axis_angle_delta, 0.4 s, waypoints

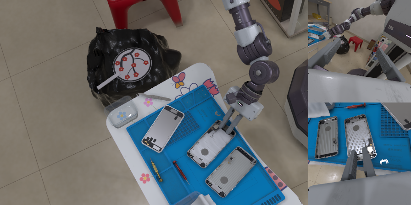R 506 -426 13, 70 -33 -64, -39 -92 5, 16. L 355 62 274, -42 -90 -7, -90 41 10, 104. Camera 978 -272 1265, -36 -28 -89, -36 92 -15

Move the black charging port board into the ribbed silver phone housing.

right position: -0.1 0.0 -0.2; gripper: 1.4
left position: 0.0 0.0 0.0; rotation: -0.48 -0.87 -0.03 0.1
